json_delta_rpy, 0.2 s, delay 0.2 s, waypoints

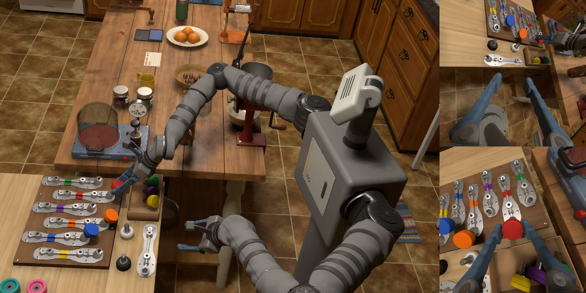R 666 -332 22, 61 -14 -78, -29 -95 -6, 46. L 484 10 122, 40 -58 -70, -45 -80 40, 53. Camera 712 994 1346, -22 -73 -65, -97 21 9

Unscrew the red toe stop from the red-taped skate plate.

{"right": {"position": {"x": 0.6, "y": 0.7, "z": 4.1}, "rotation": {"roll": -27.7, "pitch": 19.6, "yaw": 46.7}, "grip": 0.30}, "left": {"position": {"x": -0.6, "y": 0.4, "z": -0.9}, "rotation": {"roll": 0.2, "pitch": 0.5, "yaw": -0.5}}}
